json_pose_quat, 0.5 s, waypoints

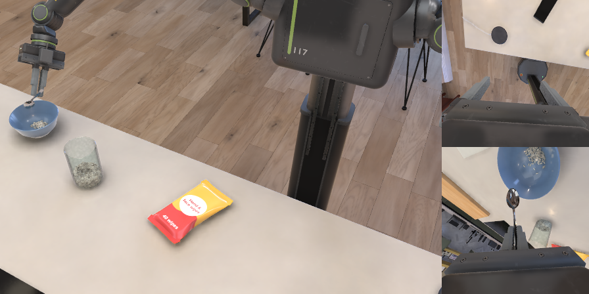R 357 -722 175, 70 17 -69, -63 60 -50, 6. L 311 319 383, 0 0 -100, 0 -100 0, 110. Camera 1096 121 965, -66 -27 -70, -39 92 1
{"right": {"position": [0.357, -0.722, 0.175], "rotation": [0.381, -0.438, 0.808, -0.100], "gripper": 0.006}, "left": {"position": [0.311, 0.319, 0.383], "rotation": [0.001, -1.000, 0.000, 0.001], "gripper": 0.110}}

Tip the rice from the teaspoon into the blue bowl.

{"right": {"position": [0.395, -0.721, 0.159], "rotation": [0.300, -0.580, 0.744, -0.140], "gripper": 0.004}, "left": {"position": [0.311, 0.318, 0.383], "rotation": [0.000, -1.000, 0.000, 0.001]}}
